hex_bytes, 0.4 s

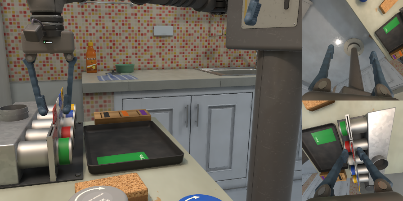R -210 143 584, 1 100 1, -97 1 -24, 30. L 241 -37 494, 0 100 0, -79 0 61, 124. Camera 1063, 0 22 98, 100 0 0

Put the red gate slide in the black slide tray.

8078048067EB7F9803FFF800800800800800800000
